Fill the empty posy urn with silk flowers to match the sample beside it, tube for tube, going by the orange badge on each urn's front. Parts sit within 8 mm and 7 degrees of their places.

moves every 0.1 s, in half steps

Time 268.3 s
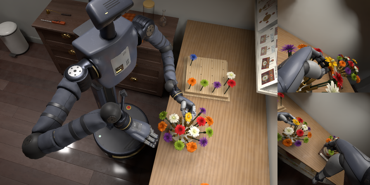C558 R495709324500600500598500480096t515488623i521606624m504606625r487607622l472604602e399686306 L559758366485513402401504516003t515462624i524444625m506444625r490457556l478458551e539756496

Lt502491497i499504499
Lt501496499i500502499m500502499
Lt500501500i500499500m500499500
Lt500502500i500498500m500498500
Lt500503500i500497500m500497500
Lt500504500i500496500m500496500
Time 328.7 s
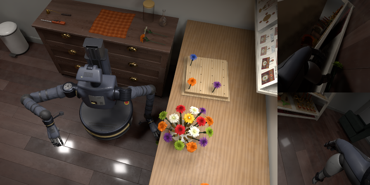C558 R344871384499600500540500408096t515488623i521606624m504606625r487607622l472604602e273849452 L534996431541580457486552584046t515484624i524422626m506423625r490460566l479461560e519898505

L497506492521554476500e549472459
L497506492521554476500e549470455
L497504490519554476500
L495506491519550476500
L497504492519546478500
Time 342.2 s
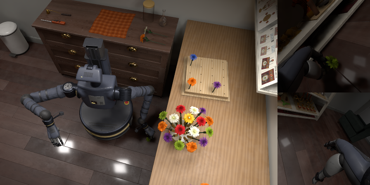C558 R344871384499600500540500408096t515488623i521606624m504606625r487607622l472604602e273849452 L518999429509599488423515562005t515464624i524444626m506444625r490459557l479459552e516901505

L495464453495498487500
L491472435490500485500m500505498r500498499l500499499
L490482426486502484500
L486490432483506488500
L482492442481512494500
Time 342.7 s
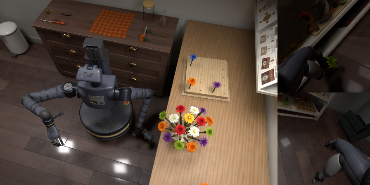C558 R344871384499600500540500408096t515488623i521606624m504606625r487607622l472604602e273849452 L517994413520595478427530561004t515463624i524444626m506444625r490457556l478458551e513908499

L475492453476518499500
L469490458469522507500
L463486457465524510500
L459478455462524512500
L458470449458522513500
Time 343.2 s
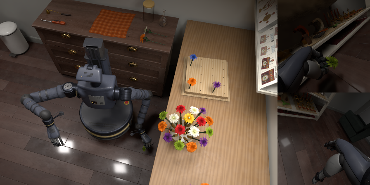C558 R344871384499600500540500408096t515488623i521606624m504606625r487607622l472604602e273849452 L508990399509585449437545564004t515463624i524444626m506444625r490457556l478458551e511910498

L458464443456518513500
L465460440454512513500
L475456441452506513500
L480456447452504513500
L487458454452502515500
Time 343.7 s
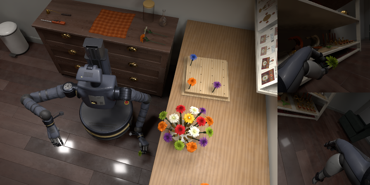C558 R344871384499600500540500408096t515488623i521606624m504606625r487607622l472604602e273849452 L498978383494557418437562547004t515463624i524445625m506444625r490457556l478458551e509916489

L490456463453502521500
L489452473457504525500
L486448482463506528500t503490497e503506474
L483444488464510530500
L481438492468514535500
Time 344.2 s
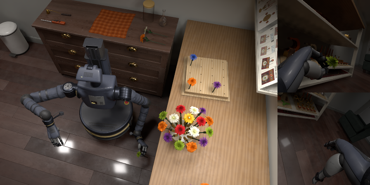C558 R344871384499600500540500408096t515488623i521606624m504606625r487607622l472604602e273849452 L494963375482520404425560527003t515463624i524445625m506444625r490457556l478458551e508919481

L481430494473516539500
L481424494481516542500
L481416490487516543500
L482410484493516542500
L482408478501514540500e536470506
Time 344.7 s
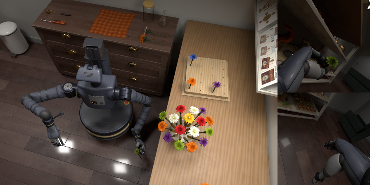C558 R344871384499600500540500408096t515488623i521606624m504606625r487607622l472604602e273849452 L489941373466494406411533531003t515463624i524445625m506444625r490457556l478458551e514914483

L479414469508510537500e528476501
L478422465511506529500
L480434465510504521500
L480448467509502513500
L483464474507500509500
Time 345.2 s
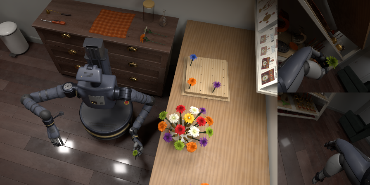C558 R344871384499600500540500408096t515488623i521606624m504606625r487607622l472604602e273849452 L484923365462492408408508537003t515463624i524445625m506444625r490457556l478458551e517912482

L488478483506500505500
L495490489
L498496496i498506497
hold
hold
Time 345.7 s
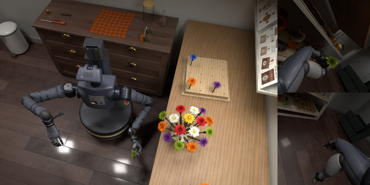C558 R344871384499600500540500408096t515488623i521606624m504606625r487607622l472604602e273849452 L481919362462494408407504537003t515463624i523445625m506444625r490457556l478458551e517913481

R500498500 L500498500
R500492500 L500492500
R500484500e500484500 L500484500e500486498
R500476500e500474500 L500478500e500474498
R500470500e500466502 L500470500e498466500
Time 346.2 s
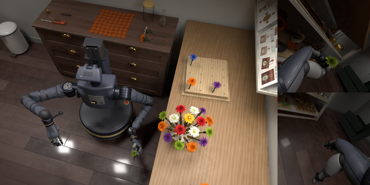C558 R344869384499600500540500408096t515488623i521606624m504606625r487607622l472604602e273846452 L481917362462494408407504537003t515463624i523445625m506445625r490457556l478458551e517910480

R500464500e500462500 L500464500e498462500
R500456500e500458500 L500456500e500458500
R500450500e500456498 L500450500e502456500
R500448500e500456496 L500448500e502456500
R500452500e500456498 L500452500e502456500
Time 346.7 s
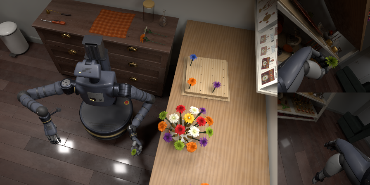C558 R344856384499600500540500408096t515488623i521606624m504606625r487607622l472604602e273835452 L481904362462494408407504537003t515463624i523445625m506445625r490457556l478458551e517899480

R502458500e500458500 L500456500e500458500
R500460500e500458500 L500458500e500458500
R500458500e500458500 L500458500e500458500
R500456500e500458500 L500458500e500458500
R500458500e500458500 L500460500e500458500
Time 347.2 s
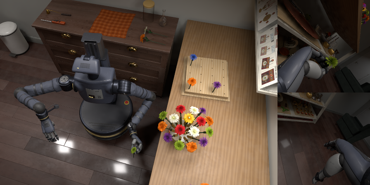C558 R344844384499600500540500408096t515488623i521606624m504606625r487607622l472604602e273823451 L481892362462494408407504537003t515462624i523445625m506445625r490457556l478458551e517888480

R500458500e500458500 L500458500e500458500
R500460502e500458502 L500458500e500458500
R500458502e500458500 L500456500e500458500
R500458500e500458500 L500458500e500458500
R500460500e500458500 L500460500e500458500
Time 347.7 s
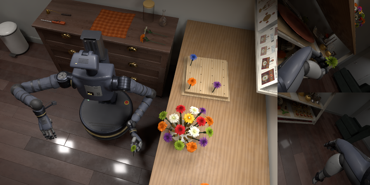C558 R344833384499600500540500408096t515488623i521606624m504606625r487607622l472604602e273812451 L481881361462494408407504537003t515462624i523445625m506445625r490457556l478458551e517876480

R500458500e500458500 L500458500i499505499m500505497e500458500
R500458500e500458500 L500458500e500458500
R500456500e500458498 L500456500e500458500
R500458500e500458500 L500458500e500458500
R500456500e500458500 L500456500e500458500
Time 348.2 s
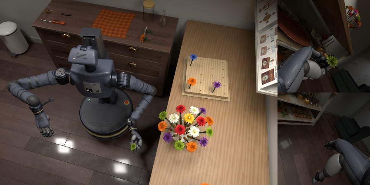C558 R344822384499600500540500408096t515488623i521606624m504606625r487607622l472604602e273801451 L481869361462494408407504537003t515463624i523445625m507445624r490457556l478458551e517865480

R500458500e500458500 L500460500e500458500
R500458500e500458500 L502458500e500458500
R500460500e500458500 L502458500e500458500
R500458500e500458500 L500458502e500458500
R500458500e500458500 L500460502e500460500
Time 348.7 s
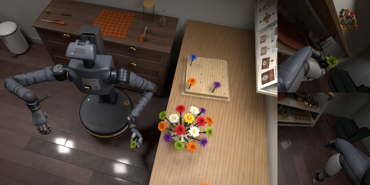C558 R344812384499600500540500408096t515488623i521606624m504606625r487607622l472604602e273789451 L482859361462494408407504537003t515463624i523445625m507445624r490457556l478458551e517854480

R500460500e500460500 L500460500e500462500
R500462500e500462500 L500462500e498462498
R500462500e500462500 L500462500e498460498
R500460500e500460500 L500460500e498460500
R500460500e500458500 L500458500e498460500
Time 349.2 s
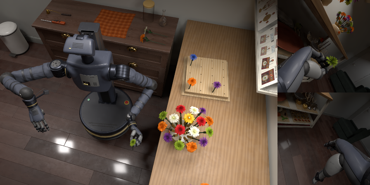C558 R344800384499600500540500408096t515488623i521606624m504606625r487607622l472604602e273779451 L482848362462494408407504537003t515463624i523445625m507445624r490457556l478458551e517843481

R500460500e500458500 L500458500e500460498
R500462500e500462502 L500462500e500460498
R500468500e500464502 L500470500e498462500
R500478500e500470504 L500478500t501491497m499504499e496468500
R500486502e500480502 L500486500e498480500
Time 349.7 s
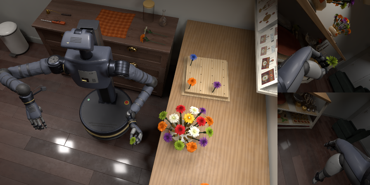C558 R344791384500600500540500408096t515488623i521606624m504606625r487607622l472604602e273769452 L482839362462493408407504537003t515463624i523445625m507445625r490457556l478458551e517833480

Le500494500
L500498500
hold
hold
hold
R500496500 L500498500
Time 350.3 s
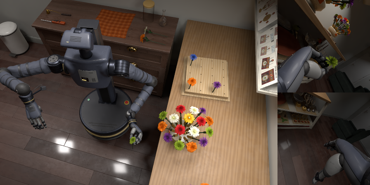C558 R344790384499600500540500408096t515488623i521606624m504606625r487607622l472604602e273768452 L482838362462493408407504537003t515462624i523445625m506445625r490457556l478458551e517832480

R500492500e500492498 L500492500e500492500
R500486500e500484500 L500484500e500484500
R500478500e500476500 L500476500e500476500
R500470500e500470500 L500472500e498470500
R500462500e500462500 L500464500e498462500
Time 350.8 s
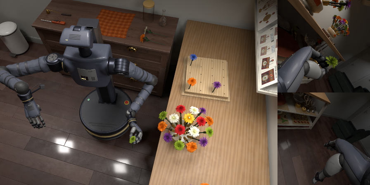C558 R344785384499600500540500408096t515488623i521606624m504606625r487607622l472604602e273763452 L482833361462494408407504537003t515462624i523445625m506445625r490457556l478458551e517827480

R500456500e500456500 L500456500e500458500
R500450500e500454498 L500448500e502456500
R500446500e500454496 L500446500e504456498
R502452500e500458496 L500452500e502458500
R502458500e500460498 L500458500e500460500
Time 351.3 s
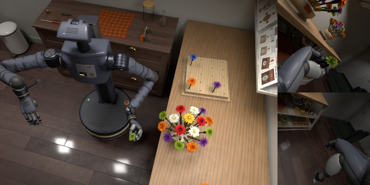C558 R344773384499600500540500408096t515488623i521606624m504606625r487607622l472604602e273751451 L481820361462494408407504537003t515462624i523445625m506445625r490457556l478458551e517816480

R500460500e500460500 L500460502e500460500
R500462500e500460502 L500462502e500460500
R500460500e500460502 L500460500e500460500
R500460500e500460500 L500460500e498460500
R500458500e500460500 L500458500e500458500
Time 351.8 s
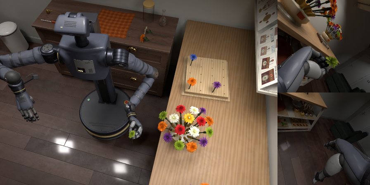C558 R344762384499600500540500408096t515488623i521606624m504606625r487607622l472604602e273741451 L481810362462494408407504537003t515462624i523445625m506445625r490457556l478458551e517805480

R500460500e500460500 L500458500e500458500
R500456500e500458500 L500456500e500458498
R500458500e500458500 L500458500e500460500
R500460500e500460500 L500460500e500460500
R500460502e500460502 L500460500e498460500
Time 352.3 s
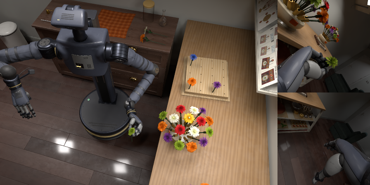C558 R344751384499600500540500408096t515488623i521606624m504606625r487607622l472604602e273730451 L481799362462494408407504537003t515462624i523445625m506445625r490457556l478458551e517794480

R500460502e500458502 L500460500e498458500
R500458500e500458500 L500458500e500458500
R500458500e500458500 L500458500e500458498
R500456500e500458500 L500456500e500458498
R500458500e500458500 L500458500e500458500
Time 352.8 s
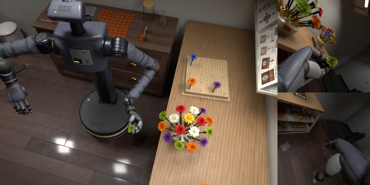C558 R344740384499600500540500408096t515488623i521606624m504606625r487607622l472604602e273718452 L481787362462494408407504537003t515462624i523445625m506445625r490457556l478458551e517783480

R500458500e500458500 L500458500e500458500
R500458500e500458500 L500458500e500458500
R500458500e500458500 L500458500e500458500
R500458500e500458500 L500458500e500458500
R500456500e500458500 L500456500e500458500
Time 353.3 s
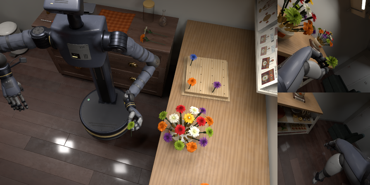C558 R344729384499600500540500408096t515488623i521606624m504606625r487607622l472604602e273707451 L481777361462494408407504537003t515462624i523445625m506445625r490457556l478458551e517771480

R500460500e500458500 L500458500e500458500
R500458500e500458500 L500458500e500458500
R500458500e500458500 L500458500e500458500
R500458500e500458500 L500458500e500458500
R500460500e500458500 L500460500e500458500
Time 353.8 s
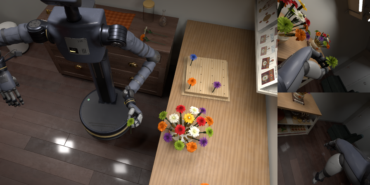C558 R344717384499600500540500408096t515488623i521606624m504606625r487607622l472604602e273696451 L481765361462494408407504537003t515462624i523445625m506445625r490457556l478458551e517760480

R500462500e500460502 L500462502e498460500
R500468500e500462504 L500468502e498462502
R500476502e500468504 L500476500e496468500
R500484502e500480502 L500484500e498480500
R500492500 L500492500e500492500
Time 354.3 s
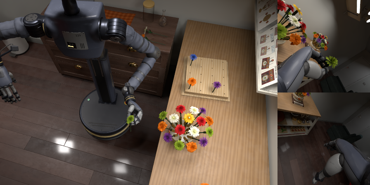C558 R344710384499600500540500408096t515488623i521606624m504606625r487607622l472604602e273687452 L481757362462493408407504537003t515462624i523445625m506445625r490457556l478458551e517751480

Le500498500
hold
hold
hold
B500500505
B500500516
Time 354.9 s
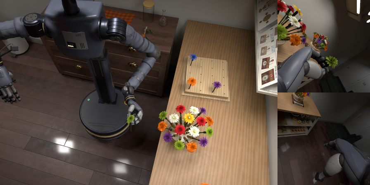C558 R345709383500600500541500409096t515488623i521606624m504606625r487607622l472604602e273687452 L482757362463494407407504537003t515462624i523445625m506445625r490457556l478458551e517751481

B499500531
R504498498 L504500500 B499500544
B499500556
L504500502500498500500 B499500565
B498500571
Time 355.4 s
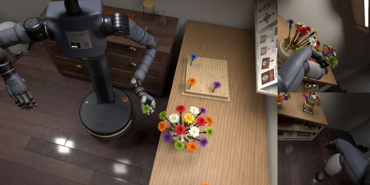C558 R366709373499600500558500418096t515488623i521606624m504606625r487607622l472604602e282687429 L506757379483494402402504517003t515462624i523445625m506445625r490457556l478458551e516751500

R502500500 B498500574
B498500575
B499500573
L502500500 B499500568
Lt502492498m500505497 B499500559
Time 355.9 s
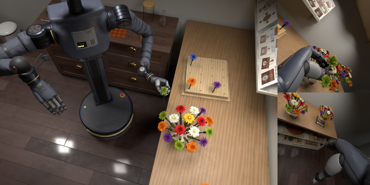C558 R399709366499600500577500436096t515488623i521606624m504606625r487607622l472604602e302687397 L531757409509494401401504491003t515462624i523445625m506445625r490457556l478458551e509751529

B499500549
R496498502 L498498500 B499500536
B499500523
R496500500 L496498498500500502500 B501500510
R496500500 B508500507
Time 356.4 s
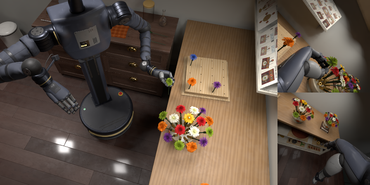C558 R410709366499600500583500444096t515488623i521606624m504606625r487607622l472604602e314687385 L538757422519494402402504481003t515463624i523445625m506445625r490457556l478458551e503751540

L498500496 B519500515
B532501528
R509504489 L507506493 B544502539
L509506495 B553502546
R509502495 B560503550
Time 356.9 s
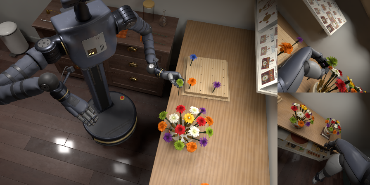C558 R432709351500600500589500454096t515488623i521606624m504606625r487607622l472604602e335687360 L553757420530494405405504470003t515463624i523445625m506445625r490457556l478458551e506751534

B563503554
B564503555
L502500502 B562503553
B557503550
B550502543
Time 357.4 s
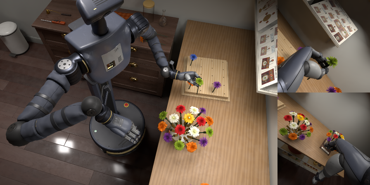C558 R482709328499600500597501474096t515488623i521606624m504606625r487607622l472604602e380687319 L585757422549494413413503450003t515463624i523445625m506445625r490457556l478458551e513751525

B540502533
B528501524
L494496503 B515501513
R489496505 L492496501
Lm499503499
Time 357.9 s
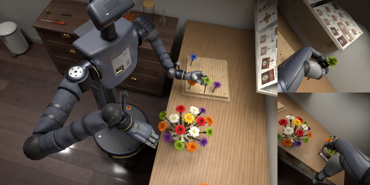C558 R496709324499600500598501480096t515488623i521606624m504606625r487607622l472604602e399687306 L593757423554494416416503445003t515463624i523445625m506445625r490457556l478458551e516751521

hold
Lt501490497i500506498m500504499
hold
hold
Lt502490497m499506497
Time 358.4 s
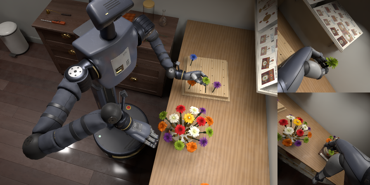C558 R496709324499600500598500480096t515488623i521606624m504606625r487607622l472604602e399687306 L593757424554494416416503445003t515463624i524446625m506445626r490457556l478458551e516751521

L498498502
hold
hold
L499500494496502502500 B500500500
L493498487492504503500
